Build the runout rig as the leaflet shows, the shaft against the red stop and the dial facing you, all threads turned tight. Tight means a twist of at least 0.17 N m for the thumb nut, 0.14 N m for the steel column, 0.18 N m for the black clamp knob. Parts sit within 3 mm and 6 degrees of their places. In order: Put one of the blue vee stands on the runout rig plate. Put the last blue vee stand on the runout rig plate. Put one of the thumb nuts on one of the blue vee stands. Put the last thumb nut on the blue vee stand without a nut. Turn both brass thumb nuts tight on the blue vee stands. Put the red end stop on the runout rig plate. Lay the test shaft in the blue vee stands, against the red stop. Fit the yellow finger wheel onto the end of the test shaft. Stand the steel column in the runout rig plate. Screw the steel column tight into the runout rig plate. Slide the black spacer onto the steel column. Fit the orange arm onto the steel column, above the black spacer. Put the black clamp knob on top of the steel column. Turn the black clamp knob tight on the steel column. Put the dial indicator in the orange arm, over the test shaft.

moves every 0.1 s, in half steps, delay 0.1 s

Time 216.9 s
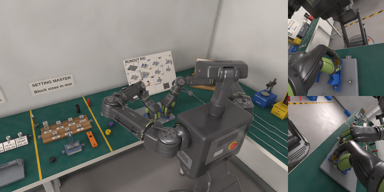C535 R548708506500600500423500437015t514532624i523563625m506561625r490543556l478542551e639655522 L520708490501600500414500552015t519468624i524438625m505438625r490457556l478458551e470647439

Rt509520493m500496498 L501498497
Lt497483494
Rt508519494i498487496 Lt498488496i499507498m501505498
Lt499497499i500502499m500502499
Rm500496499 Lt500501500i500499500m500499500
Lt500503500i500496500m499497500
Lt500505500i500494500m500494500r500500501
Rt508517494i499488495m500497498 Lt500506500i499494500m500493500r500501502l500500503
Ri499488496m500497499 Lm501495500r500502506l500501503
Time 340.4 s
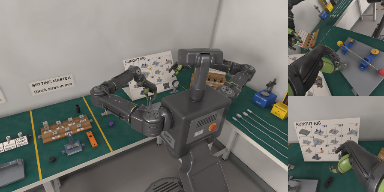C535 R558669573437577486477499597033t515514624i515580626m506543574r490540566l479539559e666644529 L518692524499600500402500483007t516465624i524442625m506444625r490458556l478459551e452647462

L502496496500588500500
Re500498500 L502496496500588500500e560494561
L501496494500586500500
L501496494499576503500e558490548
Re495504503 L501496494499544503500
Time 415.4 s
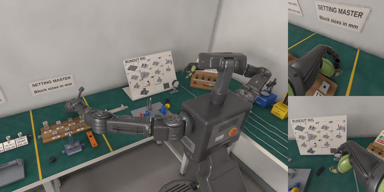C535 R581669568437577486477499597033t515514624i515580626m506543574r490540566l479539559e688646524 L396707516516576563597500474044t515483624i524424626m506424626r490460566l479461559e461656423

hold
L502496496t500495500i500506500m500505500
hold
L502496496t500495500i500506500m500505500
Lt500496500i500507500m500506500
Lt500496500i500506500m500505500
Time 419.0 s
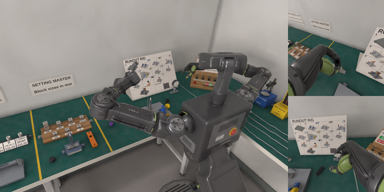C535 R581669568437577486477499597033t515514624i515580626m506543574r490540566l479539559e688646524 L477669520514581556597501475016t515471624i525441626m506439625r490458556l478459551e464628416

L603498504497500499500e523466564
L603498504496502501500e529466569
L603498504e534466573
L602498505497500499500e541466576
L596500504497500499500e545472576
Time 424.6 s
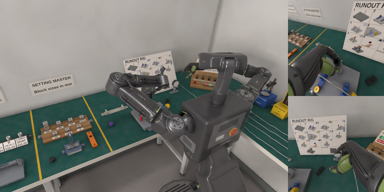C535 R581669568437577486477499597033t515514624i515580626m506543574r490540566l479539559e688646524 L516681523518587546596494474016t515471624i524442625m506439625r490457556l478459551e476620448

L499476496
L499480496
L498486497
L499490498
hold
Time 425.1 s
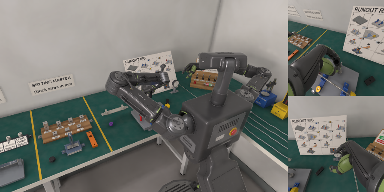C535 R582669568437577486477499597033t515514624i515580626m506543574r490540566l479539559e688646524 L517677523518587547596494474016t514471624i524442625m506439625r490457556l478459551e476618446

hold
hold
L503502498496500505500
L504506499492500510500
L503508501
L502508499498500501500t503483495
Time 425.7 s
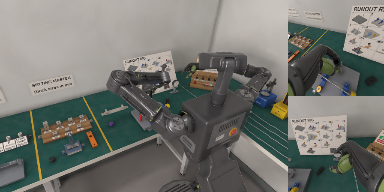C535 R581669568437577486477499597033t515514624i515580626m506543574r490540566l479539559e688646524 L517677523516588545597496475016t514471624i524442625m506439625r490457556l478459551e478617449

L499510496e503500505
L499512496
L499508498
L497506499
L498502497
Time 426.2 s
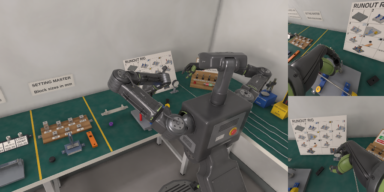C535 R581669568437577486477499597033t515514624i515580626m506543574r490540566l479539559e688646524 L517681524514589543597497475016t515471624i524442625m506439625r490457556l478459551e479618450

L500502493
L501500494
L502500499
L500502500
L497502499
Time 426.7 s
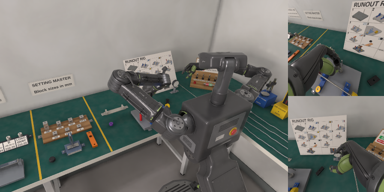C535 R581669568437577486477499597033t515514624i515580626m506543574r490540566l479539559e688646524 L517681523514589543597497475016t515471624i524442625m506439625r490457556l478459551e479618450

L496502498
L499504496
hold
hold
hold
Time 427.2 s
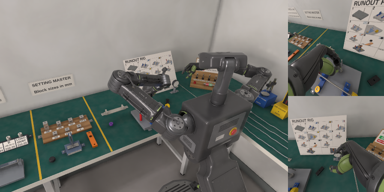C535 R581669568437577486477499597033t515514624i515580626m506543574r490540566l479539559e688646524 L517683523514589543597497475016t515471624i524442626m506439625r490457556l478459551e478619451

L498510497
L499522496
L501526497
L499526498
L498524497e503508508
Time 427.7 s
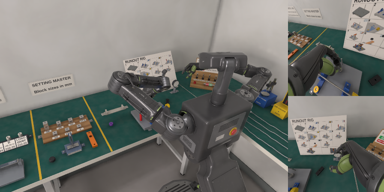C535 R581669568437577486477499597033t515514624i515580626m506543574r490540566l479539559e688646524 L517687523514589543597497475016t515471624i524442626m506439625r490457556l478459551e478621452

L499524496
L499526496
L499528496
L498526497
L498524497
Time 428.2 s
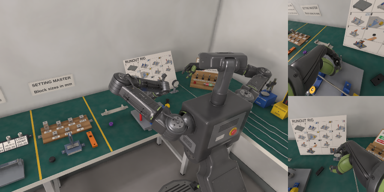C535 R582669568437577486477499597033t515514624i515580626m506543574r490540566l479539559e688646524 L517694524514589543597497475016t516471624i524442626m506439625r490457556l478459551e478625455

L499518496
L499510496
hold
L498500497
hold
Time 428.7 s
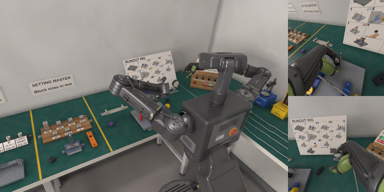C535 R581669568437577486477499597033t515514624i515580626m506543574r490540566l479539559e688646524 L517699524514589543597497475016t516472624i524442626m506439625r490457556l478459551e478627456

hold
Lt502487496i498508497m500504498
Lt501496499i499503499m500502499
Lt500501500i500499500m500499500
Lt500503500i500497500m500497500
Lt500504500i500495500m500495500
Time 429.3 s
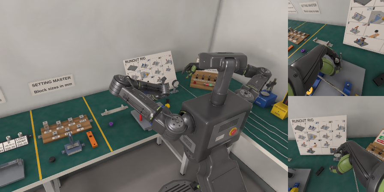C535 R581669568437577486477499597033t515514624i515580626m506543574r490540566l479539559e688646524 L517699524514589543597497475019t516474624i524440626m506438625r490457556l478459551e478628456

Lt499511500i500484499m500487500r500501502l500500503
Lt499509500m500489500r500502506l500501503
Lt499504500i500490500r500501504l501502506
Lt500499500i499498500r500501503l500501504
Lr500500502l500500503
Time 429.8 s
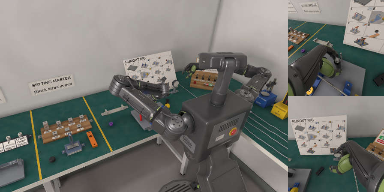C535 R581669568437577486477499597033t515514624i515580626m506543574r490540566l479539559e688646524 L517699523514589543597497475042t515483624i524425625m506426625r490459561l479460555e478628456

Ll500500502
Lr500500502
Lr500500502
Lr500500502l501500501
L499496496r500500502
L498482494
L496466491l500501501e496478483
L496452486r500501501e496468476
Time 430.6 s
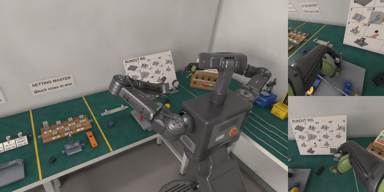C535 R581669568437577486477499597033t515514624i515580626m506543574r490540566l479539559e688646524 L517697523514589543597497475040t515481624i523426625m506426625r490459565l479460559e478627455

L489442483500502500500e490468463
L461444481504512499500e466482427
L434452477509522499500e446502390
L419456472511526498500e445518371
L419456472512528497500e455530367
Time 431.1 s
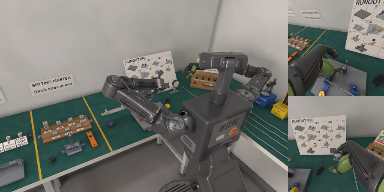C535 R582669568437576486477499597033t515514624i515580626m506543574r490540566l479539559e688646524 L509684519518588545594498466040t515481624i523426625m506426625r490460566l479461560e471621439

L420456477514532496500
L421458478514540493500
L421460478516542492500
L425460478516540492500
L452472486511526495500
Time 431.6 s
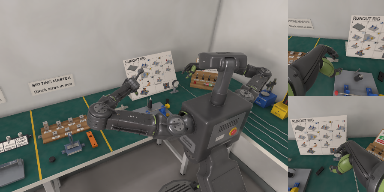C535 R581669568437577486477499597033t515514624i515580626m506543574r490540566l479539559e688646524 L488672513539580546578498437040t515481624i523426625m506426625r490460566l479461560e462634403

L485488496
L502498499501502502500
hold
hold
hold
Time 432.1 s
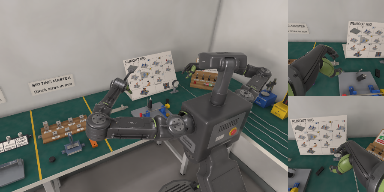C535 R581669568437577486477499597033t515514624i515580626m506543574r490540566l479539559e688646524 L482669511546577545570501428040t515481624i523426625m506426625r490460566l479461560e463638396

hold
Ri500501500m500500501 L502498499
Rt500495501i501507501m499501510
Rt500486502i504516501m498508530
Rt500478500i506519500m499535547
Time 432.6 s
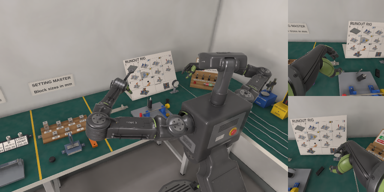C535 R581669568437577486477499597037t515511625i516584626m506543580r490540566l479539559e688646524 L482669511546577545570501428040t515481624i523426625m506426625r490460566l479461560e463637396

Rt500479498i506516499m500555540
Ri505512497m501552521
Ri503506498m502533504
Rm501514500
hold
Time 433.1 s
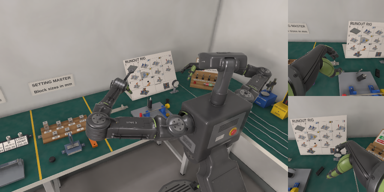C535 R581669568437577486477499597096t515488623i523602626m506603626r490540566l479539559e688646524 L482669511546577545570501428040t515481624i523426625m506426625r490460566l479461560e463637396

Rm500502500
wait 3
B500505500
B500514500
B500523500
B500532500
